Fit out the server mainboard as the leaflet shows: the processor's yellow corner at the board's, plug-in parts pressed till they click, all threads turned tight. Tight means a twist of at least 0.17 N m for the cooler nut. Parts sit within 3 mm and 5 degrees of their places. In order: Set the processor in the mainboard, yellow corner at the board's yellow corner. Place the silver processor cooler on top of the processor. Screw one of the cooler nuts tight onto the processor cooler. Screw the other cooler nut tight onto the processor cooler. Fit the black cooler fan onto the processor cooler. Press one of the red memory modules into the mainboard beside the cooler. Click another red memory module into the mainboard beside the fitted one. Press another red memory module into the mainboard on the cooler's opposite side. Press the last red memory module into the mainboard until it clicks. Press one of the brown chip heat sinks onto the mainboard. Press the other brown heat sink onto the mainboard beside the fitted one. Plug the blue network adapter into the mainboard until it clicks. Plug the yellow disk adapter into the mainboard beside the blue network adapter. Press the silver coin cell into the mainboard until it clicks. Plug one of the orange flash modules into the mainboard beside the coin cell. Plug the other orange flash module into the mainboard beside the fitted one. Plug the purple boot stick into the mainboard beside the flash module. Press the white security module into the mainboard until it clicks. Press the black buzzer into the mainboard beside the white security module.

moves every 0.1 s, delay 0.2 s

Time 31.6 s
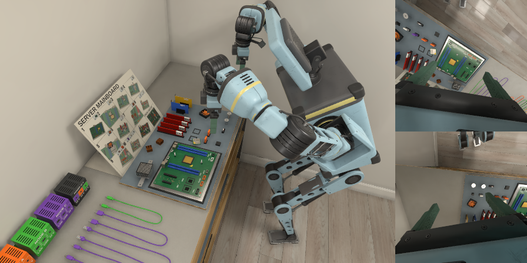C543 R554674538500600499499499400110e591632605 L517667439500600500499500400110e570636388

hold
R500501500 L500501500
Re500497501 Le500497498
R500501500e500493501 Le500494497
Re500490502 Le500491497
Re499489502 Le500491497
Re500488502 Le501490497
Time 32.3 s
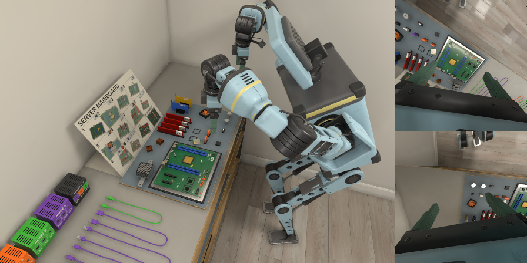C543 R554674538500600499499499400110e591630606 L517666439500600500499500400110e570634387

R500500500e500490501 L500501500e501491497
R500499500e500492501 L500499500e501493498
Re500495501 Le500496499
hold
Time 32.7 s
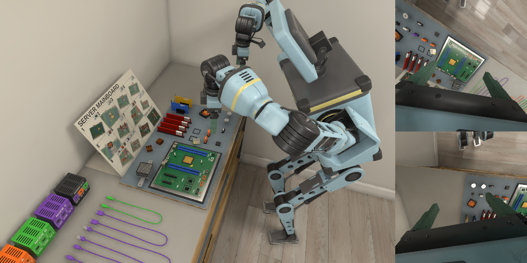C543 R554674538500600499499499400110e591625606 L517667439500600500499500400110e570630386

hold
hold
L500499500
hold
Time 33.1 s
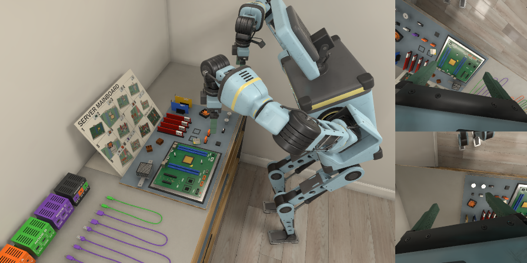C543 R554674538500600499499499400110e591624607 L517667439500600500499500400110e570629385

B500501500
B501503501
B502506502
B504510503
B505514504
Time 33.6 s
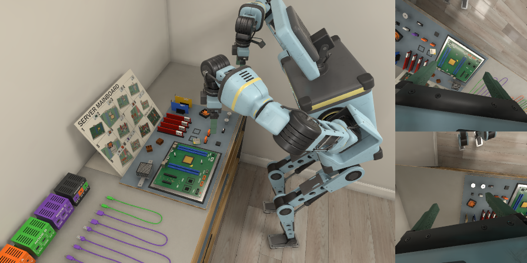C543 R554674537500600499499499400110e591624606 L517667438500600500499500400110e570629385

B506517505
B507520506
B508523507
B508526508
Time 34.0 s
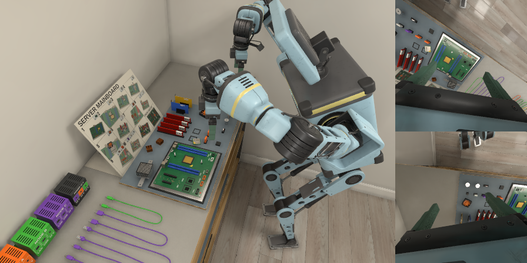C543 R551674530500600499500499400110e587624600 L515667430500600500500500400110e569629378

B509528508
B510530509
B511532509
B512534510
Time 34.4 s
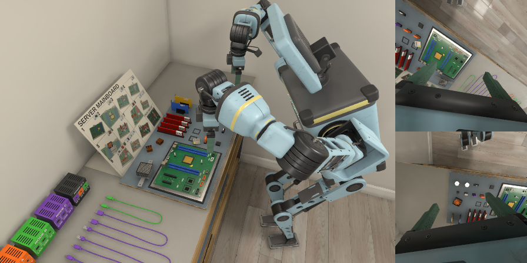C543 R546674517500600499503499400110e581624587 L513667417500600500502500400110e568629365

B512536511
B512537511
B513538511
B513538511
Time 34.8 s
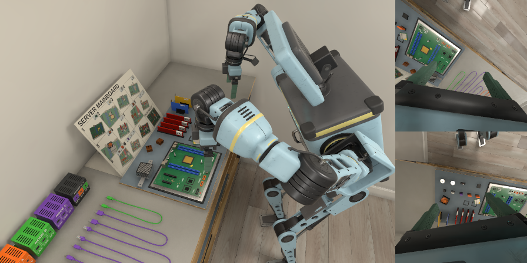C543 R540674497500600499506499400110e573624570 L510667395500600500506500400110e567629348

B513538511
B513538511
B512538511
B512537511
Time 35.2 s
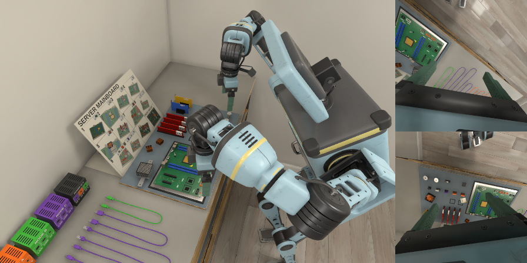C543 R534674476500600499510499400110e564624550 L507667373500600500509500400110e566629328

B512535511
B511533510
B511532509
B510531509
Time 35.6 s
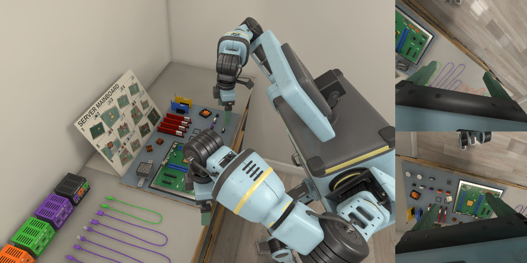C543 R529674455500600499513499401110e556624530 L506667352500600500513500401110e566629309

B509529508
B509526508
B508523507
B507520506
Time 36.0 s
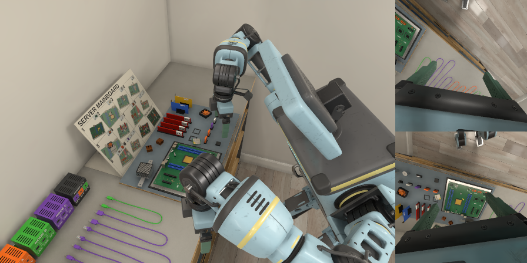C543 R525674439500600499516499401110e551624514 L505667335500600500515500401110e566629293

B506517505
B505514504
B504511503
B502507502
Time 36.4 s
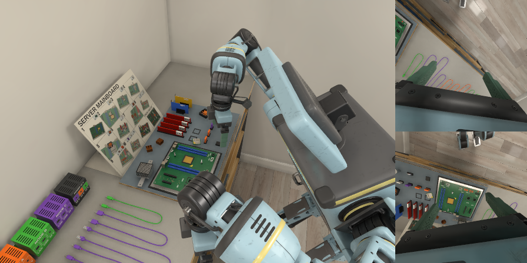C543 R523674429500600499517499401110e547624503 L505667325500600500517500401110e567629282

B501503501
hold
hold
hold
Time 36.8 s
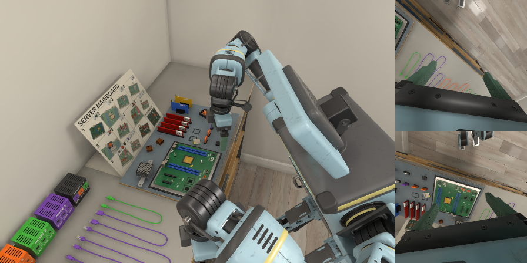C543 R522674425500600499518499402110e546624499 L505667320500600500517500402110e567629278

hold
hold
R500500501
R499500503500502500500
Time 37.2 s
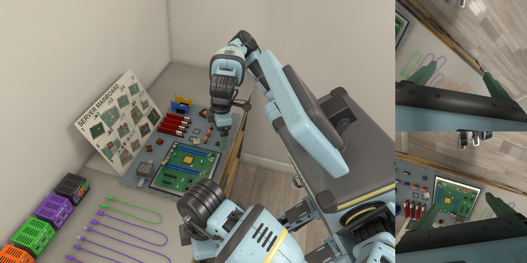C543 R522674425500600499518499402110e546624499 L505667321500600500517500402110e567629278

R497499505501504501500
R496498507501505502500
R495498509501506502500e508496505
R494498512501508502500e510495506
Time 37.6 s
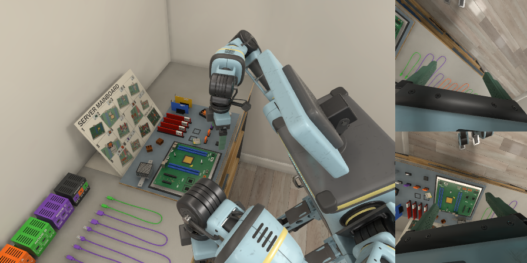C543 R522674426499600500515500401110e546624500 L505667321500600500517500402110e567629278

R494497515501510502500e511497507
R493496518501512503500e512498509
R493496520501513503500e514498510
R493496522501515503500e515497511
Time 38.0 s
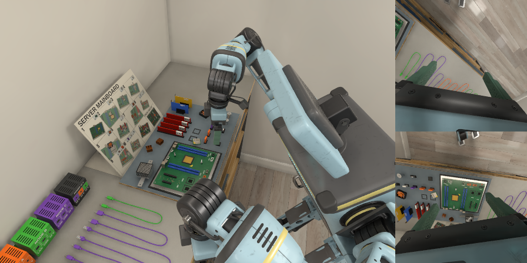C543 R519672433496600502500502400110e550623502 L505667321500600500517500402110e567629278

R492496525501516503500e516498511
R492495527500517504500e518500513
R494496529500519504500e519501513
R495496531500520503500e521501514
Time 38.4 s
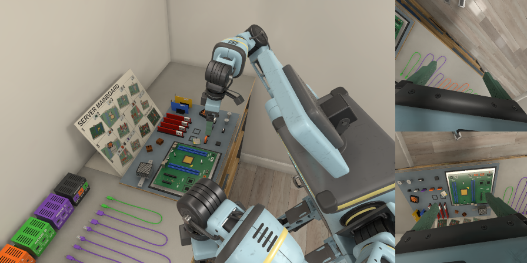C543 R516670443492600504477502403110e557622507 L505667321500600500517500402110e567629278

R495496532499521503500e521503514
R496497533498521504500e522505515
R498499534498522503500e521507515
R499501534497522503500e520509514
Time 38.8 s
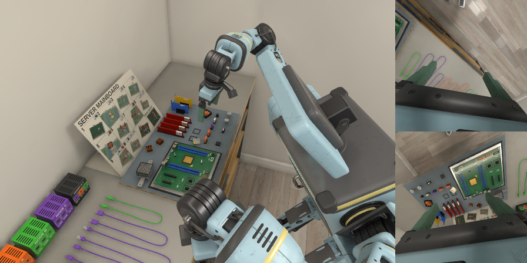C543 R514669455489599506451500413110e566623513 L505667321500600500517500402110e567629278

R500503533497523502500e520512515
R502504532496523502500e519514515
R502506532495523501500e519516515
R503509530495522501500e517517513
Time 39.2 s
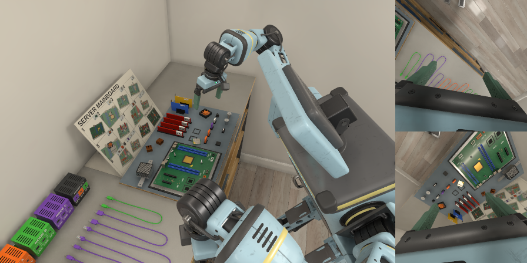C543 R513669472487599505422492438110e575627520 L505667321500600500517500402110e567629278

R503512527495522500500e515519513
R503513524494521500500e512521512
R503516521494521499500e511522511
R503518518494520498500e508521509
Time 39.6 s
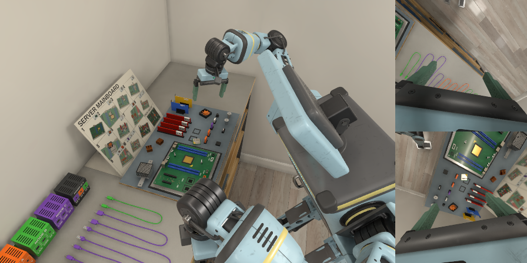C543 R514674485487599500406487470110e583636527 L505666321500600500517500402110e567629278

R502518515494519498500e505522508
R501519511494518498500e503525508
R500521507495517497500e498525506
R498521503495515496500e496523505
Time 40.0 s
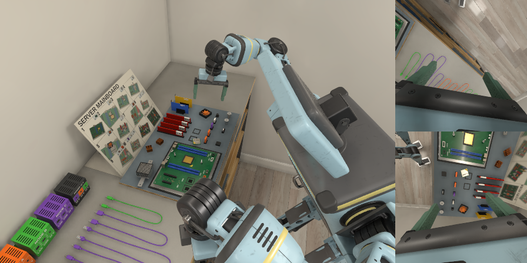C543 R516682493488599494401488501110e587646531 L505667321500600500517500402110e567629278

R497520500495514496500e495522504
R497519498496514496500e491521502
R496518496497513496500e489520501
R495517493498511496500e488517500
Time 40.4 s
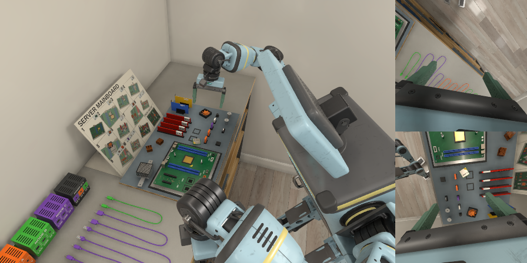C543 R515691494492599488403495525110e586656533 L505667321500600500517500402110e567629278

R494515491498510497500e488515500
R493514490499510497500e485513498
R493512490500509497500e485510498
R494511489500508496500
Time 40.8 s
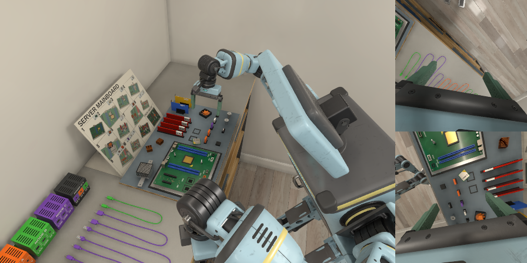C543 R512698491495599486409502542110e581664534 L505667321500600500517500402110e567629278

R494509489501508497500
R493508489502508498500
R494507490502507498500e486502496 Le500501500
R494505491503506498500e487499496
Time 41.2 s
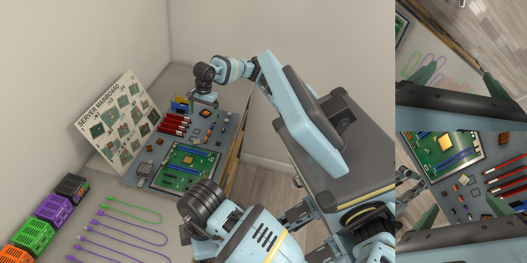C543 R509703486498599487416506553110e574669532 L505667321500600500517500402110e567629278

R493504491503506499500e487498496
R494504492503505499500e488498496
R496503494503505499500e490498496 Le500499501
R496501494503505500500e489498496
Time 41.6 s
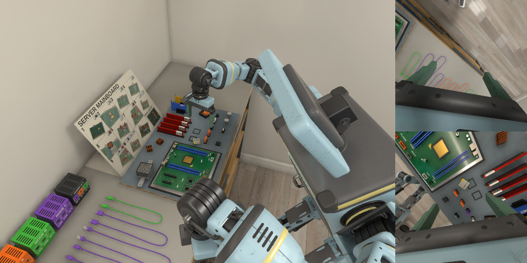C543 R506705482500600491421505561110e568669530 L505666321500600500517500402110e567629278

R496500495503504500500e490497497
R496500496503504500500e491497496
R496501497503504500500e493496498
R497501497502503500500
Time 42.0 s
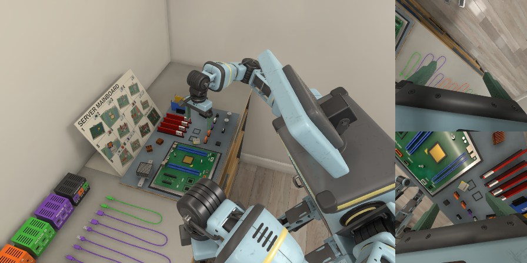C543 R505705479500600496425503567110e564668528 L505667321500600500517500402110e567629278

R498499498502502500500
R499500499502501500500
R499500499501501500500
hold
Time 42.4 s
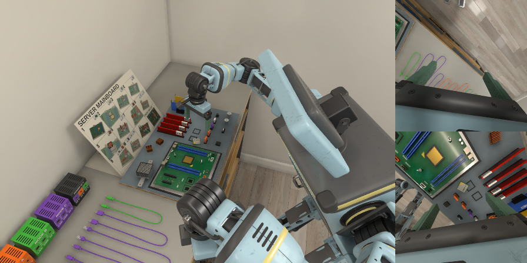C543 R503706478500600499428501570110e561667527 L505667321500600500517500402110e567629278

hold
R500502500500503501460
R500507500500509501460
R500522500500522501460
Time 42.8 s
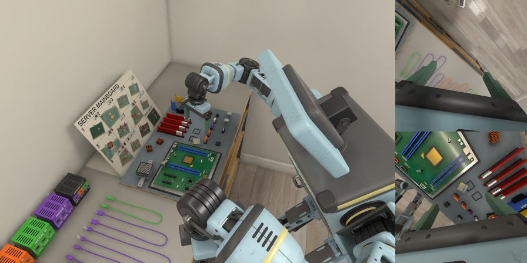C543 R503706478500600500429500571110e560667527 L505667321500600500517500402110e567629278

R500536500501534502460
R499542501501538504460
R499539500500535505473
R500530500500523504500
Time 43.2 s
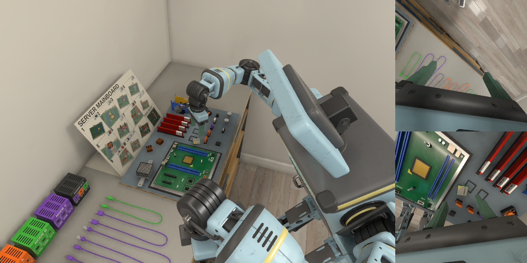C543 R503717478498600501462498592056e562669528 L505667321500600500517500402110e567629278

R499520500500510503500
R500510500500503502500
hold
hold
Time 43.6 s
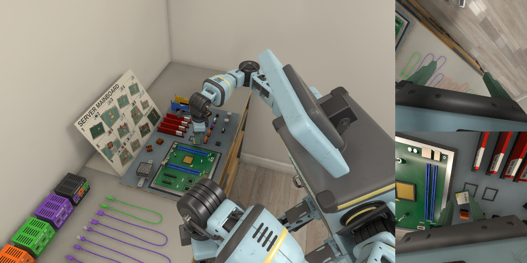C543 R503729478493600503490497599036e563672528 L505667321500600500517500402110e567629278

hold
R498502502
R497504504499501500500
R498510503
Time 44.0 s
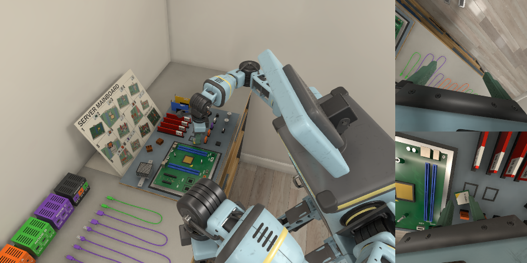C543 R503729478493600503490497599036e564672529 L505667321500600500517500402110e567629278

R499514502500500500500e498499500
R499510500
R499503500
R500501500
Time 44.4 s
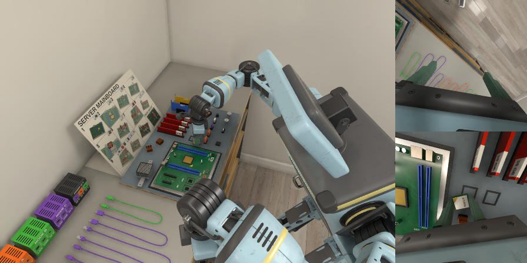C543 R502734480493600502491497600036e564672529 L505667321500600500517500402110e567629278

hold
R500500500500500500486
hold
hold
hold
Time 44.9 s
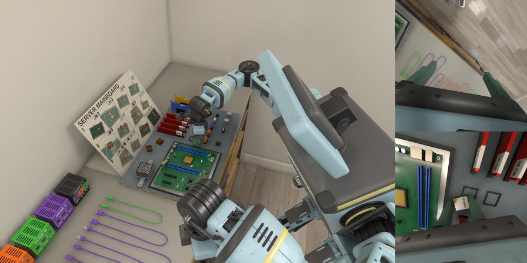C543 R502734480493600502491497600035e564672529 L505667321500600500517500402110e567629278

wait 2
R500493499500499499500
R500485496499497497500
R497482486499487496500
R493484475500475496500
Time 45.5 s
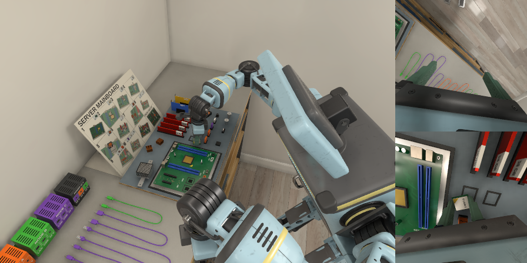C543 R502733479493600502490497599032e563672528 L505667321500600500517500402110e567629278

R491489467500466497500
R490493465500461498500
R491497465500460499500e471497480
R490499466500461499500e473497480
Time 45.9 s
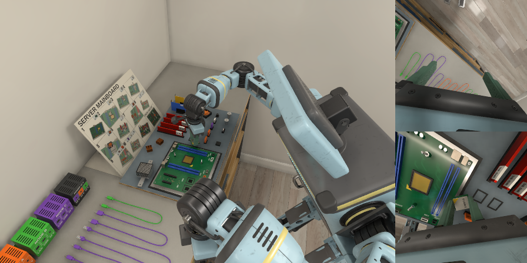C543 R499726470498600500457499590032e555671524 L505667321500600500517500402110e567629278

R490500466500463500500e475499480
R491502467500468500500e477501480
R493504476499481500500e484501485
R496506486499492500500
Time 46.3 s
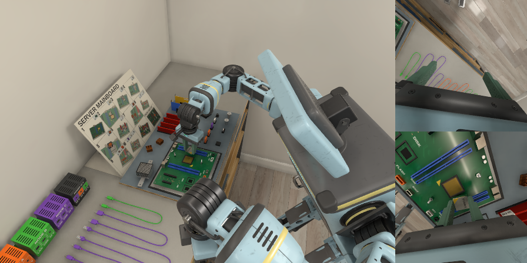C543 R495726454500600500414500550032e542670515 L505667321500600500517500402110e567629278

R499505494
hold
R500500500
hold
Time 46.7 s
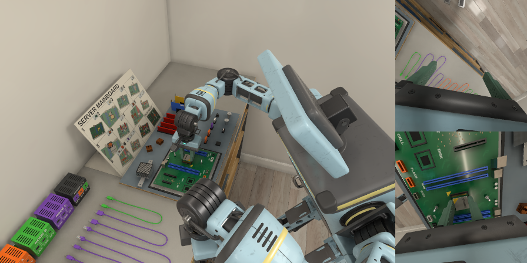C543 R493728447500600499406500534032e537671510 L505667321500600500517500402110e567629278

hold
R500502500
R501504500
R501505500
R500504500
R500503500
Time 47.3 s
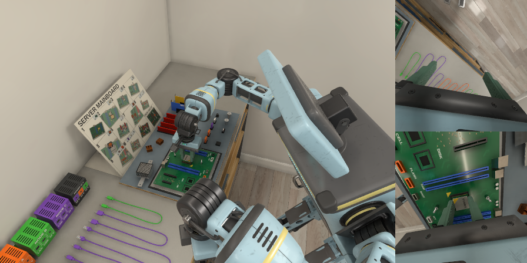C543 R493729447500600499406500534032e537671510 L505667321500600500517500402110e567629278

R500502500
hold
hold
R500501500500500500510
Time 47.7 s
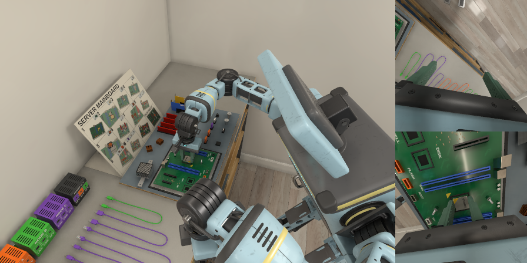C543 R493730447500600499406500534032e537672510 L505667321500600500517500402110e567629278

R500501500500500500506
hold
hold
R499496500
R498488500
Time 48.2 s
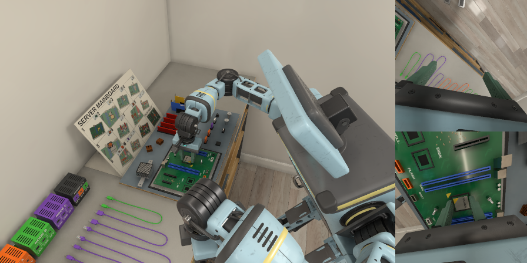C543 R493730447500600499406500534038e537672510 L505667321500600500517500402110e567629278

R489480497500499500532
R475477492501498500500
R462482486501497500500
R451490483500496500500
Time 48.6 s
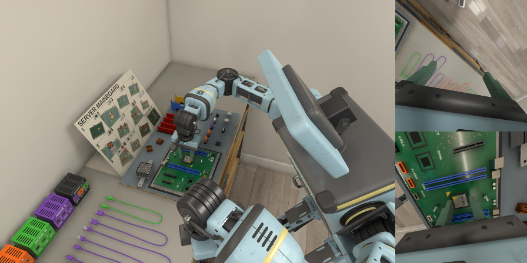C543 R491725446500600499406500533045e536670509 L505667321500600500517500402110e567629278

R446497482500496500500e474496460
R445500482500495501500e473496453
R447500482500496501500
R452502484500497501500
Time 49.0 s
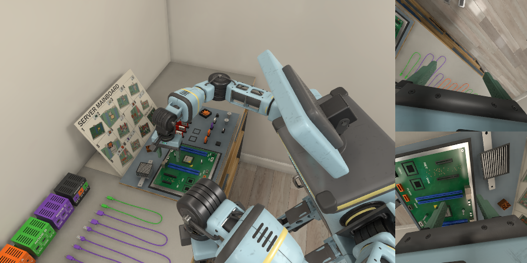C543 R471720440501600499404501528070e525668494 L505667321500600500517500402110e567629278

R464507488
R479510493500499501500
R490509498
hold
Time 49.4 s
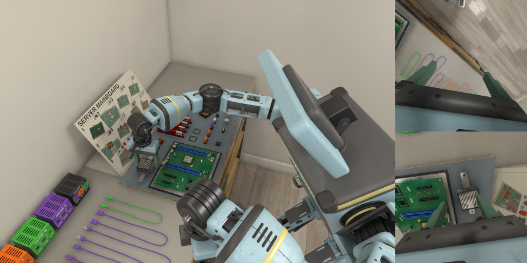C543 R451721433501600499403501524070e516668473 L505667321500600500517500402110e567629278

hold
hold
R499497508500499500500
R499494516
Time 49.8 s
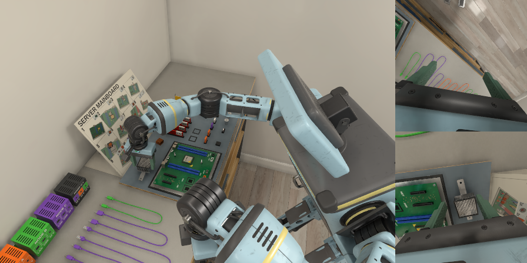C543 R448723432500600499403500523070e515669470 L505667321500600500517500402110e567629278

R499498518500499500500
R499505514
R500506507
R500502502
